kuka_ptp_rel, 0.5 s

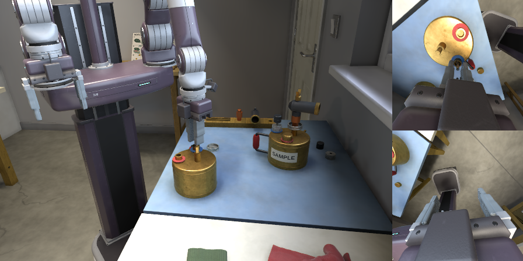R joints 8 -9 22 132 0 35 -8, 290 -221 272, 0 0 -100, 0 -100 0, 94. L joints -16 33 20 104 0 24 -69, 417 84 134, -1 0 -100, -100 -8 1, 20. Torso joints 789. Base. Camera 997 -320 486, -74 52 -42, 59 80 -5

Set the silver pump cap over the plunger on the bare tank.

R: PTP_REL {A1 -0.07, A2 0.03, A3 -0.01, A4 -0.03, A5 -0.02, A6 0.02, A7 0.08}
L: PTP_REL {A1 8.20, A2 -6.20, A3 0.58, A4 5.46, A5 0.09, A6 0.19, A7 -1.15}
L: GRIP(45.5)
